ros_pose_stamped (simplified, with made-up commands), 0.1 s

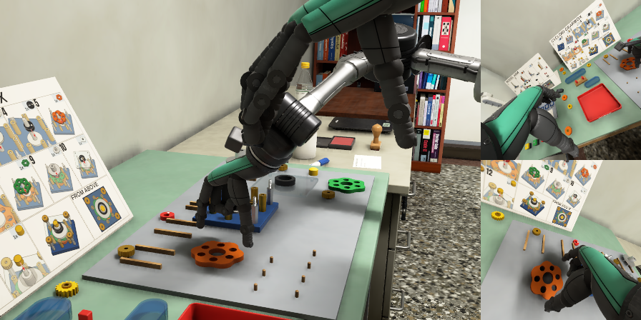R 603 -61 50, 6 10 -99, 87 -49 0, 61, tips 15 -5 125, 15 99 125, 6 43 74, -10 40 66, -22 39 60. L 423 292 307, 0 0 -100, -100 0 0, 96, tips 15 12 123, 21 -106 124, 4 -106 125, -13 -107 122, -28 -104 102. Base. Camera 401 732 408, 21 -94 -28, -98 -22 1
right_pose: {position: {x: 0.6032, y: -0.0613, z: 0.0501}, orientation: {x: -0.861, y: -0.506, z: -0.050, w: 0.027}}
right_gripper: {position: 0.0614}
right_thumb: {thumb_x: 0.0146, thumb_y: -0.0055, thumb_z: 0.1245}
right_index: {index_x: 0.0150, index_y: 0.0986, index_z: 0.1254}
right_middle: {middle_x: 0.0061, middle_y: 0.0432, middle_z: 0.0737}
right_ring: {ring_x: -0.0099, ring_y: 0.0401, ring_z: 0.0657}
right_little: {little_x: -0.0217, little_y: 0.0394, little_z: 0.0596}
left_pose: {position: {x: 0.4230, y: 0.2924, z: 0.3069}, orientation: {x: -0.707, y: 0.707, z: 0.000, w: 0.000}}
left_gripper: {position: 0.0960}
left_thumb: {thumb_x: 0.0151, thumb_y: 0.0120, thumb_z: 0.1231}
left_index: {index_x: 0.0211, index_y: -0.1057, index_z: 0.1242}
left_middle: {middle_x: 0.0040, middle_y: -0.1062, middle_z: 0.1253}
left_ring: {ring_x: -0.0125, ring_y: -0.1069, ring_z: 0.1216}
left_little: {little_x: -0.0281, little_y: -0.1044, little_z: 0.1022}
base: {forward: 0.0000, left: 0.0000, turn_left: 0.000}

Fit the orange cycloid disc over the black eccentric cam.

right_pose: {position: {x: 0.6029, y: -0.0592, z: 0.0427}, orientation: {x: -0.859, y: -0.509, z: -0.051, w: 0.032}}
right_gripper: {position: 0.0612}
right_thumb: {thumb_x: 0.0145, thumb_y: -0.0053, thumb_z: 0.1242}
right_middle: {middle_x: 0.0061, middle_y: 0.0432, middle_z: 0.0738}
right_ring: {ring_x: -0.0100, ring_y: 0.0403, ring_z: 0.0655}
right_little: {little_x: -0.0212, little_y: 0.0393, little_z: 0.0590}
left_pose: {position: {x: 0.4230, y: 0.2924, z: 0.3070}, orientation: {x: -0.707, y: 0.707, z: 0.000, w: 0.000}}
base: {forward: 0.0000, left: -0.0001, turn_left: 0.000}
